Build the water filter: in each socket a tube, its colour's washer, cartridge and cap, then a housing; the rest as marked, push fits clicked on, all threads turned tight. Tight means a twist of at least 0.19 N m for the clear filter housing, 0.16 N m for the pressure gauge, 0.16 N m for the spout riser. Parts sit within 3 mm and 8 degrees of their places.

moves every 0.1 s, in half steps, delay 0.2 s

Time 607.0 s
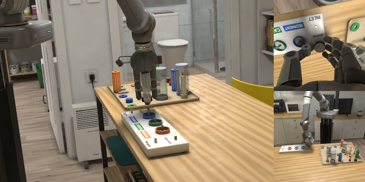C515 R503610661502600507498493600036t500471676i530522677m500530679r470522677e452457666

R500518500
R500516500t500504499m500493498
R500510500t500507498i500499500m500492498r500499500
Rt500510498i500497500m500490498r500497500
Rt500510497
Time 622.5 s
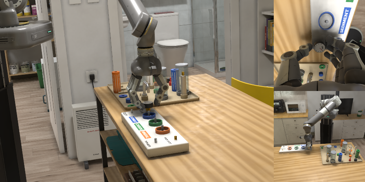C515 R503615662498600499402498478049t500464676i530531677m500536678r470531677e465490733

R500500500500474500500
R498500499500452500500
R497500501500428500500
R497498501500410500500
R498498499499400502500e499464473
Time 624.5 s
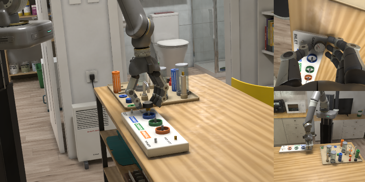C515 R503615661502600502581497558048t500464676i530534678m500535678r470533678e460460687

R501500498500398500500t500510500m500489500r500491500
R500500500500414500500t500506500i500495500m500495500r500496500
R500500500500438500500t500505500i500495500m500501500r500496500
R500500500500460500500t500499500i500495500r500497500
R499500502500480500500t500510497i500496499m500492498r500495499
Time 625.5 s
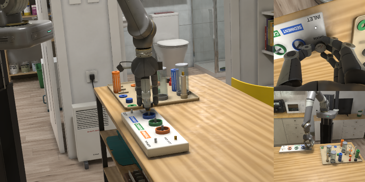C515 R503615660500600503515497599033t500476674i530511673m500533678r470511672e457459676

R500498507500604500500t500517494i500505503m500480496r500504503
R500498507500612500500t500513496i500507503m500482497r500506503e513504564
R503498507497616501500t500510497i500507502m500484497r500506503
R504500505497616501500t500508498i500506502m500486497r500506502
R502500504499616502500t500506498i500505501m500488497r500506501
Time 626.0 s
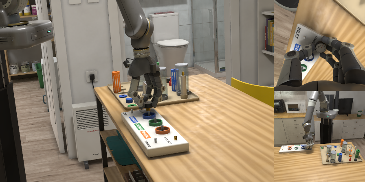C515 R502615661503600502589497545034t500475675i530516675m500532679r470515675e460460689

R503500502500616500500t500505498i500504501m500489498r500505501
R503502502500616500500
R502500501500614500500t500508497i500501500m500487497r500501500
R502500501499614502500t500513495i500498499m500485496r500497499
R503502499499614502500t500516495i500496499m500484496r500496499e509540573
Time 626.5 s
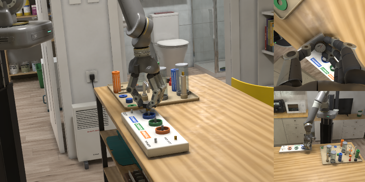C515 R503615662502600499580497440035t500473676i530522677m500531679r470521677e463465706

R501500498500610500500t500516495i500496499r500496499
R501500498500608500500t500516495
R499502497500608500500t500515495m500483496e504546555
R499500497500608500500t500512496i500501500m500486496r500501500
R499500497500608500500t500511497i500502501m500487497
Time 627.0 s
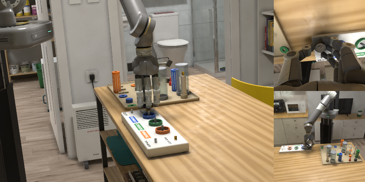C515 R503615662500600498487498401034t500474675i530518676m500531679r470517676e464476723

R498502496500608500500t500509497r500502501
R498502496500602500500i500502501m500486497
R498502496502592501500t500508498m500489497e504540524
R497500498502572501500t500503499i500500499m500496499
R497502498500550500500t500499500m500501500r500500499
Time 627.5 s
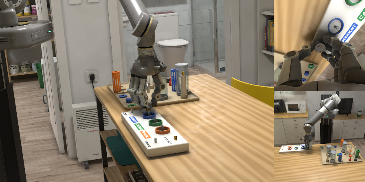C515 R504615662498600499410498456035t500473676i530520677m500531679r470519676e465488732

R496502499500526500500t500498500i500501500m500502500r500501499
Rt500497500i500504501m500504500r500503500
Rt500497500i500505501m500505500r500505500
Rt500493499i500511501m500505499r500512501
R500500500t500493499i500510501m500501499r500511501
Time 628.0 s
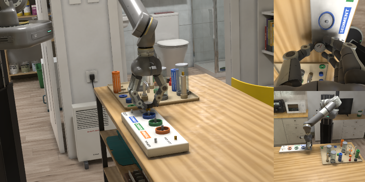C515 R503615661498600500402497478043t500469676i530522676m500535679r470521676e465490733

Rt500496500i500508501m500498500r500509502
R500500500500498500500
R500500500500484500500i500503501m500498500r500503501
R500500500500466500500
R500498500500442500500
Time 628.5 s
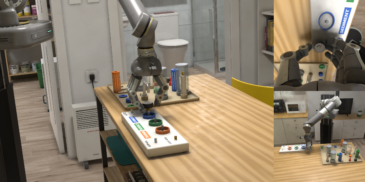C515 R503615662497600500404497473048t500463676i530533678m500535679r470533678e465490733

R497498501500420500500
R497500501500406500500
R498500499500396500500e497462472
R500500500500392500500
R499500502500392500500
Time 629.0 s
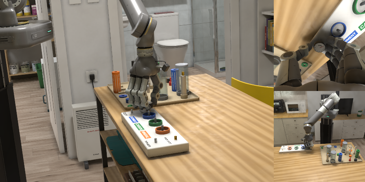C515 R503615661499600498450497413048t500463676i530534678m500534678r470534678e465481727

R498498499500392500500
R498498499500392500500
R500498500500392500500e494464451
R498500499500390500500
R498500499500388500500
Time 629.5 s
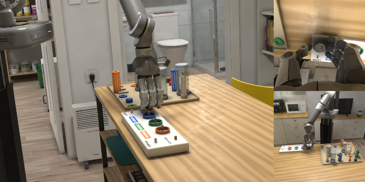C515 R503615662501600498550497414048t500463676i530534678m500534678r470534678e464469714

R498500499500386500500
R498498499500386500500
R500498500500388500500e491480441
R501500498500388500500
R501500498500388500500
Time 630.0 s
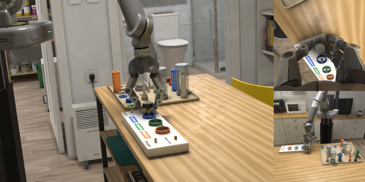C515 R503615662503600500600497505048t500463676i530534678m500534678r470534678e461461696

R501500498500388500500
R501500498500388500500t500501500i500499500m500499500r500499500
R500500500499394502500t500509500i500494500m500494500r500495500e491498458
R500500500499404502500t500510500
R500500500502422501500t500505500i500494500m500494500r500495500
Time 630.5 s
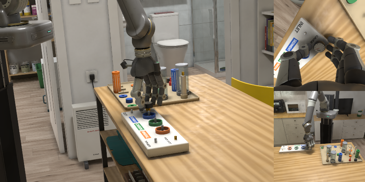C515 R503615661502600502543498590044t500465676i530532678m500533678r470532678e458459681

R501500498502444501500t500499500i500494500m500494500r500495500
R500500500500468500500t500499500m500499500r500495500
Rt500510497i500496499m500494498r500497499
R498500499500510500500t500526491i500490496m500487496r500490497e502500508
R498500499500528500500t500538483i500484493m500480493r500484494e505500515
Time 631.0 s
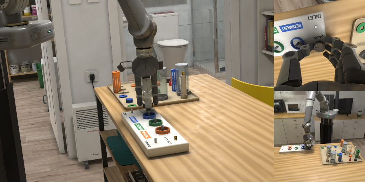C515 R503615661500600503498497600037t500469676i530524678m500529679r470525678e457459675

R497500501500552500500t500533485i500488495r500488495
R497498505500576500500t500527488i500493498m500476493r500493498
R497498508500594500500t500520493i500501502m500479495r500501502e508500546
R499498509500608500500t500515495i500505503m500481496r500505503e512502558
R502498508500614500500t500511497i500506503m500484497r500507503
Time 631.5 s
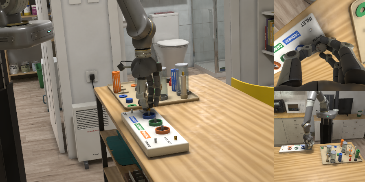C515 R503615660502600503552497585034t500476675i530510673m500533679r470512673e459460681

R502500508499616502500t500508498i500507502m500486497r500507502
R503500507499616502500t500505499i500506502m500488498r500506502
R503500507500616500500t500504499i500506502m500489498r500505501
R504500505498616499500t500503499m500491498r500504501e511522574
R502500504500616500500i500503501r500503501
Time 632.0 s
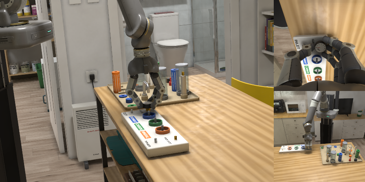C515 R502615661503600500600497494035t500473676i530519677m500531679r470521677e461462696

R502500504500614500500m500490498
R503502502500614500500t500506498i500500499m500489498r500500499
R503500502500612500500t500507497i500499499m500488497r500499499e508542572
R503500502499610502500t500508497
R503502499499608502500t500511497i500498500m500487497r500498500
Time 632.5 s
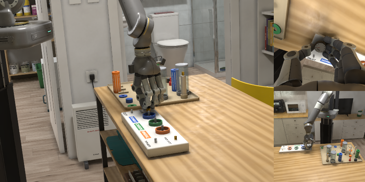C515 R503615662501600498540498408035t500472676i530521677m500531679r470523677e464471715

R503500499498608499500t500514496i500496499m500485496r500497499
R503500499498608499500t500515495r500496499
R501500498500608500500t500513495r500498499
R501500496500606500500t500510497i500501500m500488497r500500501e502544533
R501500496500598500500t500509497
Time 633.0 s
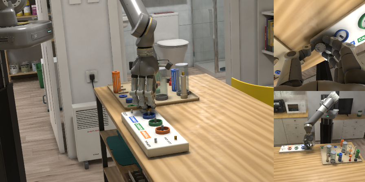C515 R504615662498600498441497419034t500473676i530518676m500531679r470519676e465483728

R499500497500584500500t500506498i500501500m500493498r500501500
R499500497500562500500t500501500i500499500m500499500r500499499
R498500499500540500500t500499500i500501500m500501500r500500499
R498500499500518500500t500498500i500502500m500502500r500502500
Rt500497500i500504500m500504500r500504500
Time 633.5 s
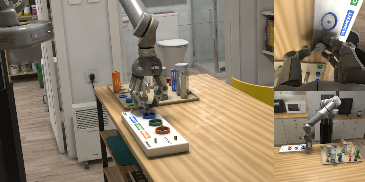C515 R504615662497600499403497476037t500472676i530518676m500532679r470519676e465490733

Rt500494500i500509501m500506500r500509501
Rt500492499i500512501m500503499r500511501
Rt500495499i500510501m500499499r500509501
Rt500497500i500507501r500506501
R500500500500494500500
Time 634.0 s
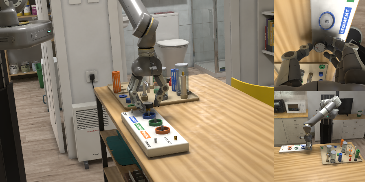C515 R504615662497600499403497478049t500464675i530530677m500536679r470530677e465491733

R497500501500480500500r500502501
R497500501500460500500e499486494
R500498500500436500500m500499500
R500500500500416500500
R498500499500402500500e499462473
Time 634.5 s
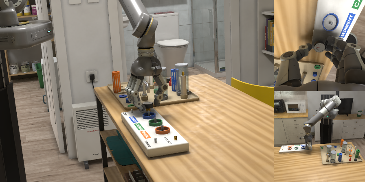C515 R503615662497600499414497449049t500463676i530533678m500535678r470534678e465487732

R497498501500394500500
R497498501500392500500e497458465
R498500499500390500500
R498500499500392500500
R500498500500392500500e495462449
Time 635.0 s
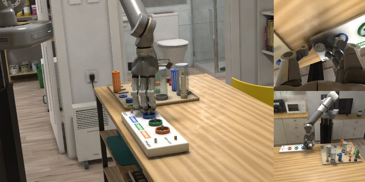C515 R503615662500600497497497400048t500463676i530533678m500534678r470534678e465476722

R500498500500392500500
R498500499502392501500
R498500499502392501500
R499500497500392500500e492474442
R498500499500392500500
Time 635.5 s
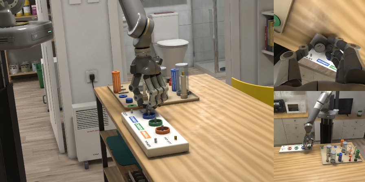C515 R503615662502600498585497447048t500463676i530533678m500534678r470534678e463466706

R500500500500392500500
R501498498500392500500
R501498498500396500500t500507500i500494500m500494500r500495500
R500500500500406500500t500511500i500491500e494494455
R500500500502420501500t500505500i500496500m500494500r500495500
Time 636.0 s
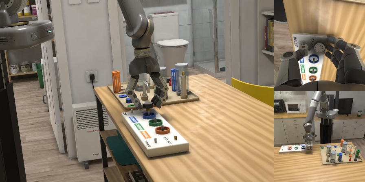C515 R503615661503600501589497546046t500464676i530532678m500533678r470533678e460460689

R500500500500440500500i500496500m500494500r500495500
R501500498500462500500t500499500m500499500r500495500
R500500500500484500500t500514496i500494499m500493498r500495499
R498500499500504500500t500529489i500488496m500486495r500489496
R498500499500520500500t500537483i500483494m500480493r500484494
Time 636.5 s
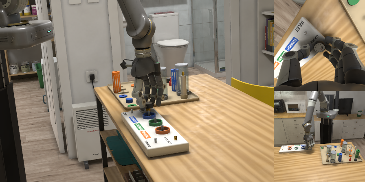C515 R503615661502600502556497583036t500469676i530525678m500529679r470525678e459460683

R501500503500540500500t500531486i500489496r500489496
R501498506500562500500t500525490i500495499m500478494r500495499
R503498507500582500500t500519493i500502502m500480496r500502502e509506549
R503498507500596500500t500514495i500505502m500482496r500505502
R504498505499602502500t500510497i500506502m500485497r500506502
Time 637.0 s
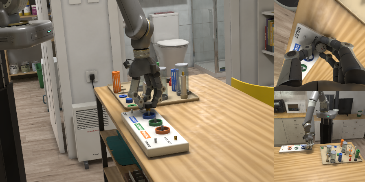C515 R502615661503600502587497550034t500476675i530511674m500533679r470512674e460460688

R504498505499606502500t500507498i500507502m500487497r500507502
R505500503500606500500t500505499i500506502m500488498r500506502
R505500503500606500500m500489498e512526570
R503500502500606500500m500488497
R503500502499604502500
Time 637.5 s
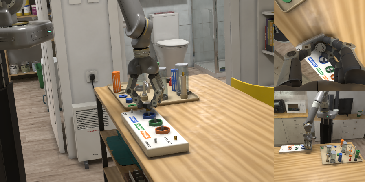C515 R502615662503600499589497455035t500473676i530519676m500531679r470521677e463465704

R504500501499602502500r500501500
R503500499498602499500
R503500499498604499500e504540555
R503500499500604500500
R501500498500598500500t500508497
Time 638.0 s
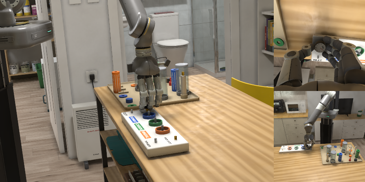C515 R503615662500600497510497401035t500473676i530520677m500531679r470522677e465475721

R501500498500590500500
R501500498500580500500t500509497m500488497e501536532
R499500497498564499500t500510497i500499500m500487497r500499500
R501500498498546499500t500518494i500495499m500483496r500495499
R500500500500532500500t500531487i500488496m500476493r500488496
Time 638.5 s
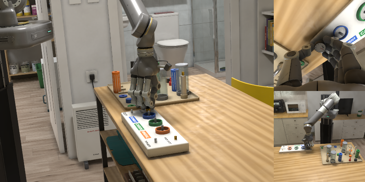C515 R504615662498600498436497423035t500473676i530520677m500531679r470522677e465484730

R500500500500520500500t500539480i500484494m500470490r500483494
R498500499500514500500t500535481i500489495r500489495
R498500496500510500500t500533484i500494498m500470491r500494498
R496500495500510500500t500527488i500502502m500472492r500501501
R497500498500512500500t500522490i500504502m500474493r500504502
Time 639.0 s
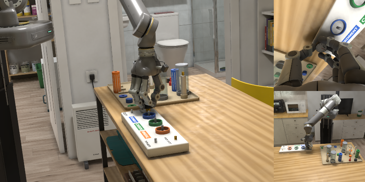C515 R505615663498600498422497437033t500478675i530505671m500534679r470506671e465487732

R497500498503512499500t500520492i500505502m500475493r500505502
R498500496503516499500t500518493m500476494r500505502
R498500496501526498500t500517494m500473493
R499500494501532498500
R499500494500536500500t500516494
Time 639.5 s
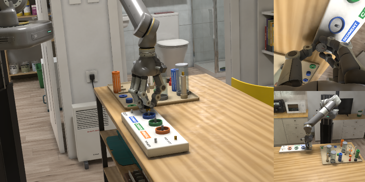C515 R505615663497600499414497449034t500477675i530508673m500534679r470512674e465488732

R498500496500536500500r500501501
R497500498500532500500t500515495i500503502m500474493
R498500496500526500500i500503501r500501500
R498500496500516500500r500501500
Rt500514495m500476493
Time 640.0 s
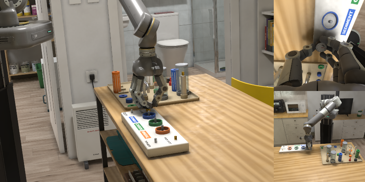C515 R505615662497600499403497475034t500477675i530510674m500533680r470513675e465491734

Rm500475493r500502501
hold
Rt500508497i500501500m500485496r500501500
R495500497t500501499i500500501m500497499r500499499
R493500496t500499500i500501500m500501500r500500499
R493500496t500498500i500503500m500503500r500502500e501506503
R492500497500500500500t500498500i500505500m500504500r500504501
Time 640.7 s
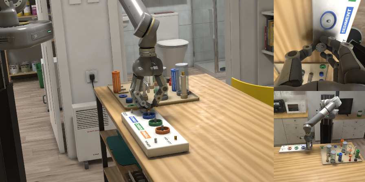C515 R504615662497600499403497478036t500475676i530511674m500534680r470514675e465491734

R492502497t500495499i500511501m500506499r500510501
Rt500491499i500517503m500505499r500515502
Rt500491499i500516503m500501499r500514502
Rt500493500i500512502m500497499r500510502
Rt500498500i500506501m500495499
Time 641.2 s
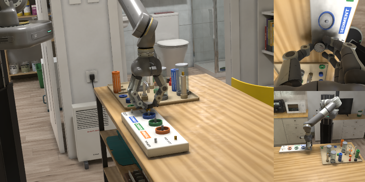C515 R503615661497600499402497478050t500466675i530525676m500540679r470526676e465492734

Ri500503501
R500500500500494500500t500501500i500502501m500497500
R500500500500478500500r500501500
R500500500500458500500
R499500502500434500500
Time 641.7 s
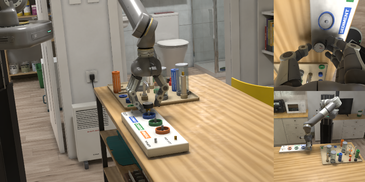C515 R503615661497600499403497474049t500463675i530534678m500535678r470533678e465491734

R499498502500416500500
R499498502500404500500
R498498499500400500500t500505500i500495500m500494500r500494500e499466473
R498500499500404500500t500511500m500490500r500490500
R500500500500416500500i500495500m500495500r500495500
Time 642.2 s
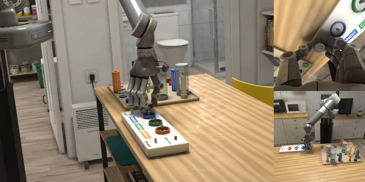C515 R503615662498600498447497416048t500463675i530534678m500534678r470534678e465482728

R500498500500438500500t500504500i500495500m500499500r500495500
R500498500500460500500t500498500i500495500m500500499
R500500500500482500500t500510497i500495499m500492498r500495499
R500500500500500500500t500526490i500489496m500484495r500488496
R500500500500516500500t500537483i500484493m500478493r500483493
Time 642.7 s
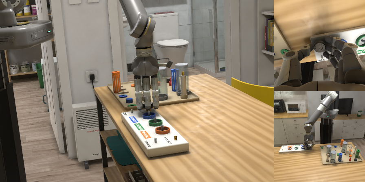C515 R503615662500600497504497400038t500469676i530526678m500530678r470525678e465476722

R500500500500532500500t500532485i500488495r500487495
R501498496500554500500t500528488i500494498m500476493r500494498
R503496492500570500500t500521492i500501502m500478495r500501502
R503496492500576500500t500517494i500505503m500480496r500505503e504536527
R501498491500574500500t500512496i500507503m500482496r500506503
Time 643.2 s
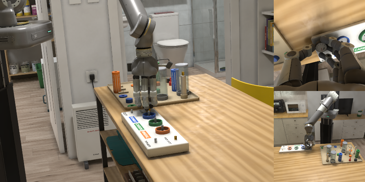C515 R503616663499600497476497403033t500477674i530510672m500533679r470509672e465480726

R499498490500562500500t500508498i500509503m500483496r500506502
R499498490500548500500t500512496i500502501m500477494r500502501
R501500491500534500500t500523490i500494498m500473492r500495498
R503500492498524499500t500529487i500489496m500473491r500492497
R503500492498518499500t500530487i500489496m500471491r500491497
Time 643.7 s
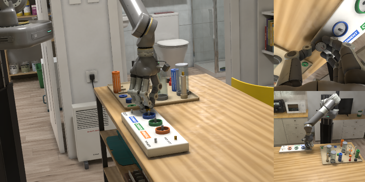C515 R503615663497600499430497429033t500475675i530516675m500532679r470515676e465485731

R502500494500514500500t500529487r500495498
R500500493500514500500t500527488i500494497
R500500493500514500500t500525490i500495498r500501501
R502500494498516499500t500523491i500496498m500471491r500502501
R502500494498520499500t500521492i500497499m500472492r500503502
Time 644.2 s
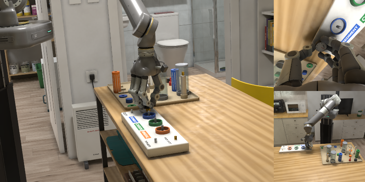C515 R504615663497600499422497438033t500477675i530512674m500533680r470506672e465487732

R502500494500528500500t500520492i500498499r500503501
R500500493501534498500t500518493i500499499m500473492
R500500493501538498500t500517494r500502501
R499500494500540500500t500517494i500502501m500473492
R498500496500538500500t500517494r500502500e500520512
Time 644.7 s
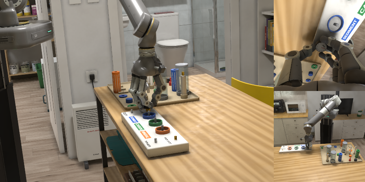C515 R504615662498600499411497455033t500477675i530510673m500533680r470510674e465489733

R498500496500530500500t500516494i500503501m500474492
R499500494500518500500i500502501r500501500
hold
Ri500502501
hold
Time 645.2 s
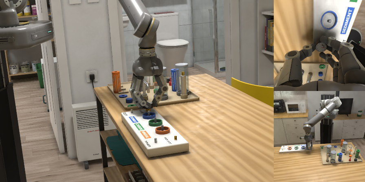C515 R505615662497600500403497476033t500477675i530511674m500533680r470512674e465492734

Rt500511496i500501500m500483495
R496500495t500503499i500501500m500496499
R493500496t500499500m500501500r500501500
R492500495t500498500i500503500m500502500r500503500
R492500495t500497500i500505501m500504500r500504500
Rt500496500i500509502m500505500r500508501
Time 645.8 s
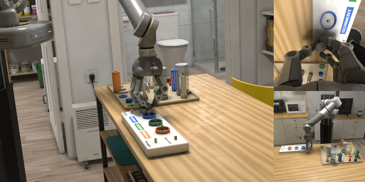C515 R504615662497600500403497477038t500473676i530511673m500534680r470513674e465492734

Rt500491500i500517503m500505499r500516503
Rt500491500i500516503m500500499r500516503
R498500499i500512502m500496498r500512502
Rt500498500i500507502r500507501
Ri500504501
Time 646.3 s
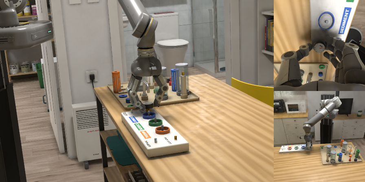C515 R503615661497600500403497478051t500463676i530530677m500538679r470530677e465492734

R500494500t500501500m500498500
R500478500
R500462500t500501500
R500454500
R500462500
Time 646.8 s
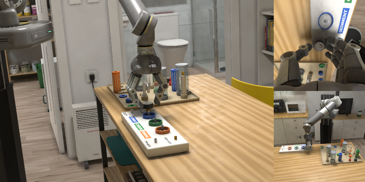C515 R503611661497600500402497478048t500463676i530534678m500534678r470533678e464488734

R500480500
R500494500
hold
hold
Rt500499500i500502501m500501500r500502501
Rt500489504i500515502m500511503r500519504
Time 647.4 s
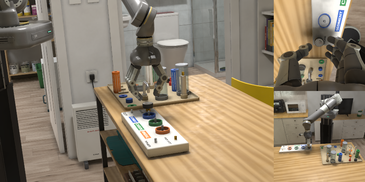C515 R503605661497600500402497478047t500463676i530534678m500534678r470533678e463485735

Rt500469506i500542503m500531505r500546502
Rt500458503i500572489m500546502r500565492
Rt500456497i500565482m500544497r500560483
Rm500527495r500545478
Rt500482494i500517489
Rt500492497i500511492r500513490
